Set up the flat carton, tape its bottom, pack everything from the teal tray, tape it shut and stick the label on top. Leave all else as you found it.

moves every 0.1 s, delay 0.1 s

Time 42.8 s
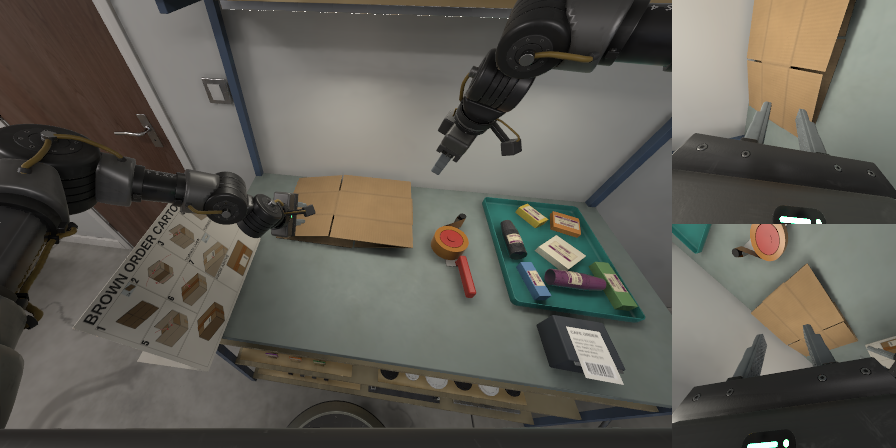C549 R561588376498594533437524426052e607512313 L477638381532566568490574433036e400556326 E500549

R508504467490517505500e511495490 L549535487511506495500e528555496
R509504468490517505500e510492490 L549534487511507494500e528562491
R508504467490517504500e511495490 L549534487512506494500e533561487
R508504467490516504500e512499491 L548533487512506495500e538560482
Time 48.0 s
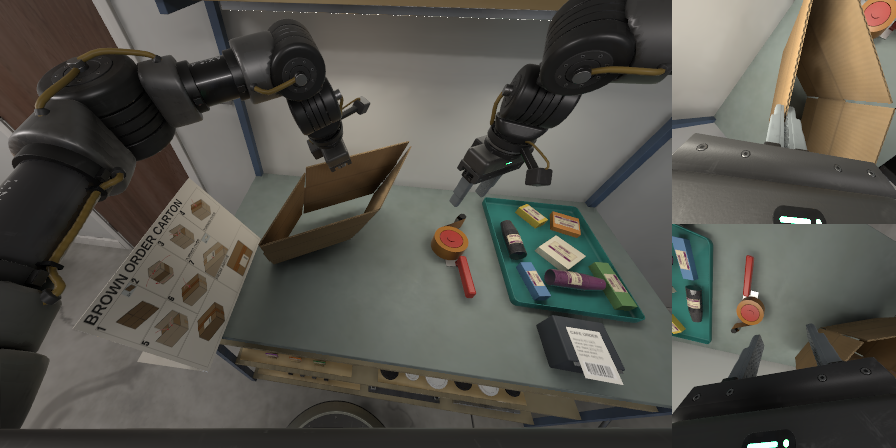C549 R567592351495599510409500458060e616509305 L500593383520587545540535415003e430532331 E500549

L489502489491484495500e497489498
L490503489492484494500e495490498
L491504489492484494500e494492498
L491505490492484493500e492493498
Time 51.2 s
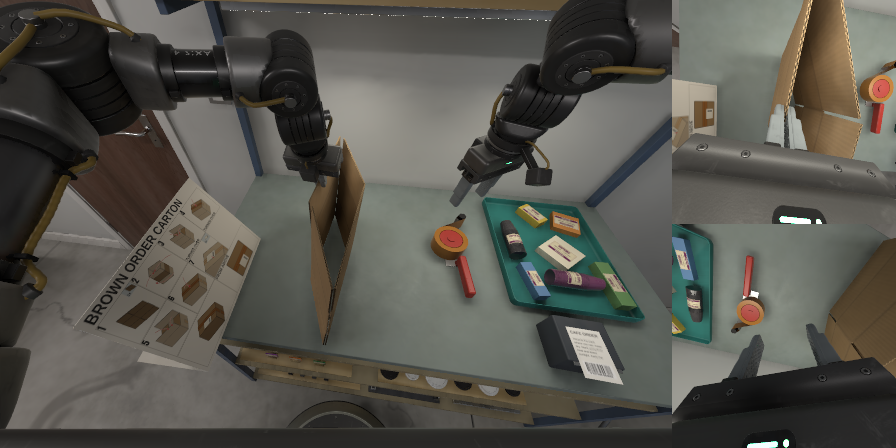C549 R567592351495599510409500458060e616509305 L490599372510592537597500475003e427524329 E500549

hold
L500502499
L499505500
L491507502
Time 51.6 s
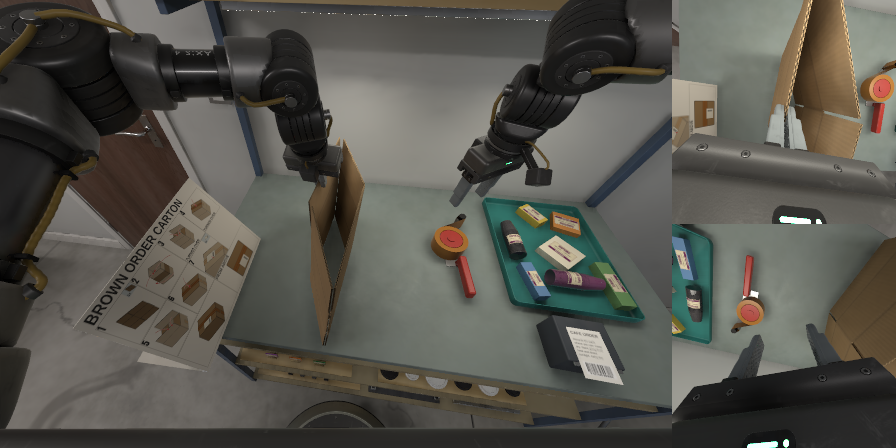C549 R567592351495599510409500458060e616509305 L490600372510593536597500475003e427524329 E500549

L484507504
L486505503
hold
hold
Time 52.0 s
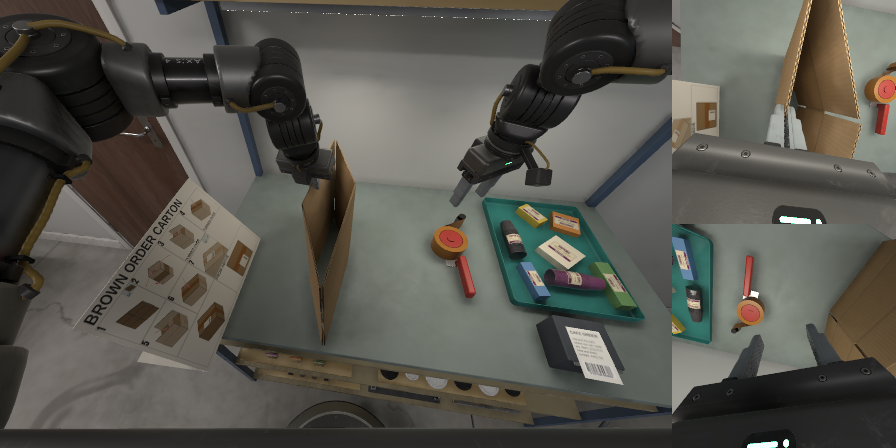C549 R567592351495599510409500458060e616509305 L485602374510592537597499475003e422526329 E500549

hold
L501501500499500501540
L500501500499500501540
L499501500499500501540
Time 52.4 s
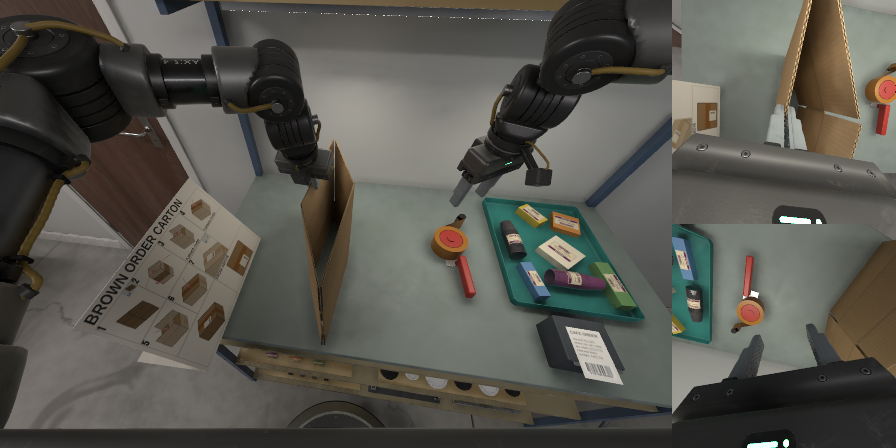C549 R567592351495599510409500458060e616509305 L485602374510592537597499475003e422526329 E500549

L500500500500500500536
L500499500500500500500
hold
L501499499500500500514
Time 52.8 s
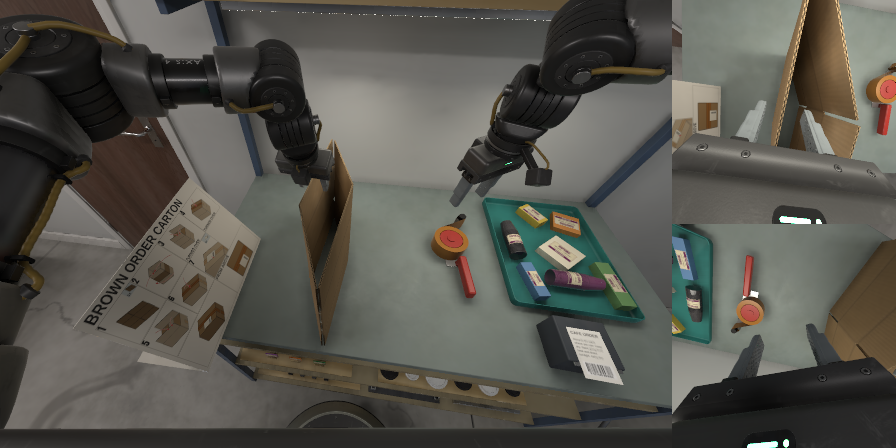C549 R567592351495599510409500458060e617509305 L485603374510593537597500475050e423526329 E500549

L501497499
L500491500
L499476498e501482495
R498499500 L498463496e501467490
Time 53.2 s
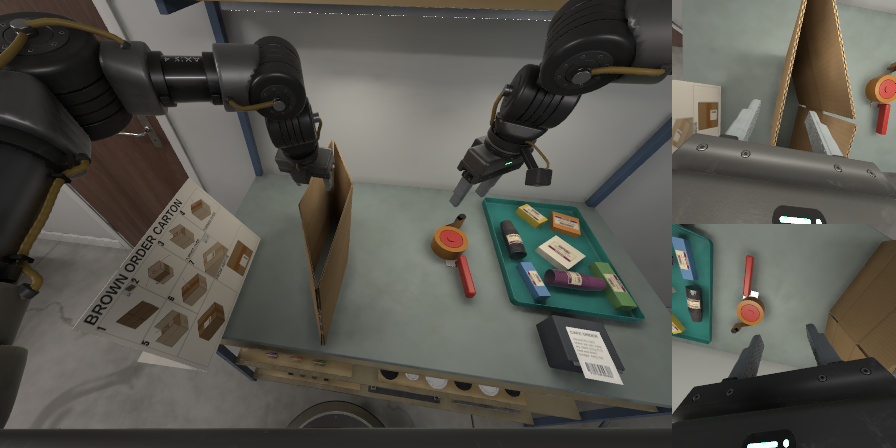C549 R567592351495599510409500458060e616509305 L485601374510593537597500475064e423525329 E500549

R490496504500501500500 L498459495e501462487
R481493508500502500500 L499463494500502501500e501468488
R476492512500503500500 L499480491498512505500
R474492514500503500500 L498495489497524509500e500486494
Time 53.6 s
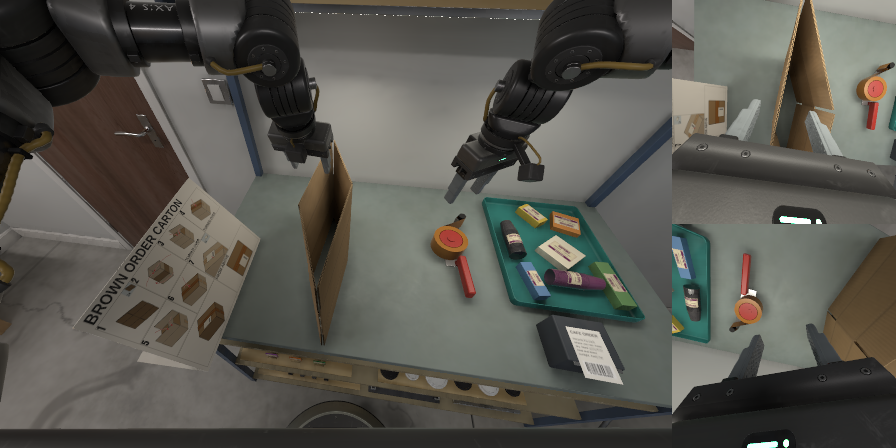C548 R564590352495599510409500459060e612508308 L485586372509593537597500474064e422512324 E500549

R474493514500502500500 L497504487497531511500e499489495
R475493513500502500500 L499503486498533510500e499491496
R476492512500502500500 L500503484498533510500e499494497
R476492511500502500500 L499503484497532510500e500495497
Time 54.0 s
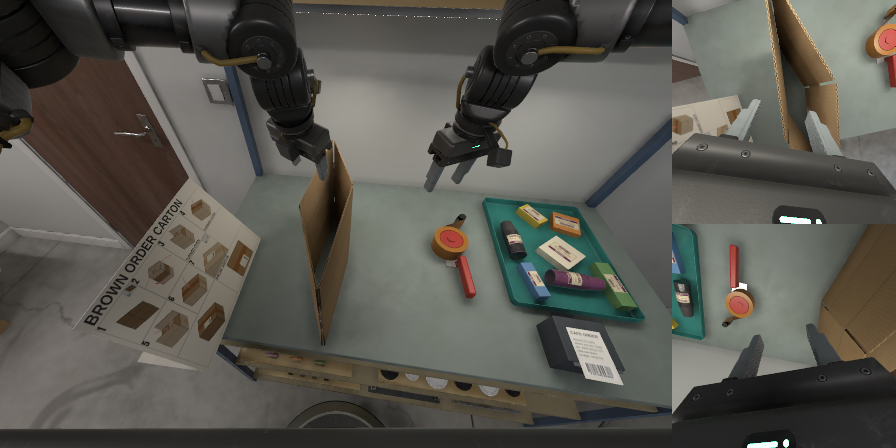C549 R552587358496599509407500463060e600505313 L484585366510595529575512434064e423507321 E500549

R475494512500503500500 L499503484497533509500e500495497
R475495513 L498503485497533508500e500494497
R474497513501502500500 L498504485497533508500e500494497
R474498513501502500500 L498504485497533507497e502495497
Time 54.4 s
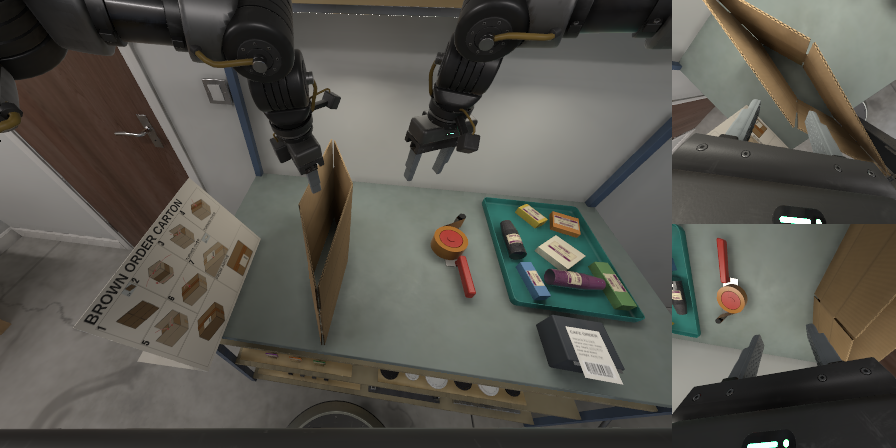C549 R543585363496600509406500465060e591504317 L484586360509597522540516410064e423505321 E500549

R475500513500503500500 L499504485497533506500e502495497
R475501513500503500500 L499503485497533506500
R475502512 L499503485497533505500
R475503512501502500500 L499503485496533505500
